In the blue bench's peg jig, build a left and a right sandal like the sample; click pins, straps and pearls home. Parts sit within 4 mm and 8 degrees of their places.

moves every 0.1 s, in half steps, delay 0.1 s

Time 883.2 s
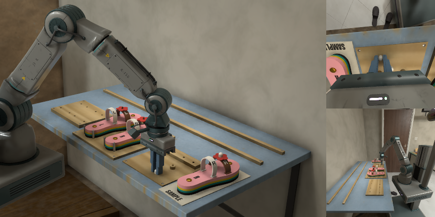C521 R500675567500600499434500575013e432564585

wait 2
R500486500
R499468502
R496442511
R489424526
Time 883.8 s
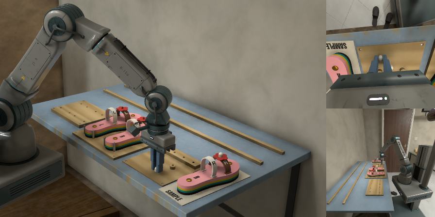C521 R500672567500600499434501575013e430563586

R479422550
R469434574
R463450591
R460464598
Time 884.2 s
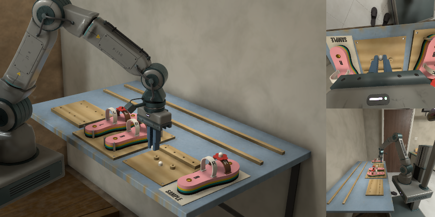C521 R497657577500600499434501575013e420556592

R459478602
R458486604
R458490604
R458494604
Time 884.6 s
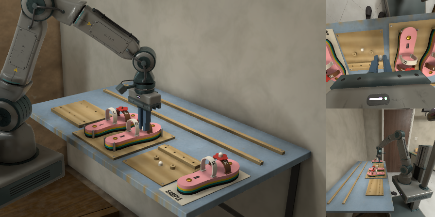C521 R488651598500600499434501575013e410551600

R460496605
R460496605
R458496604
R458498604
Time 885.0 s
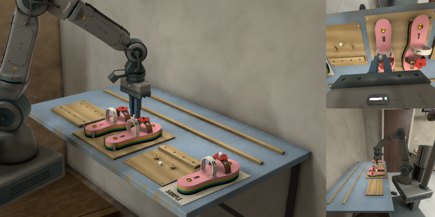C521 R480650621500600499434501575013e404549606

R459500602
R460502598502500501500
R468504582
R474506563
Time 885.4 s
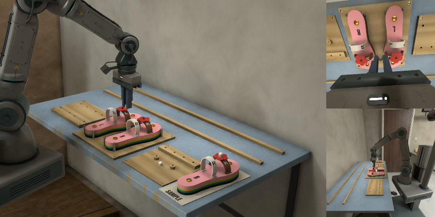C521 R471650643500600499434501575013e401549610

R483508543
R489508526
R495508513
hold
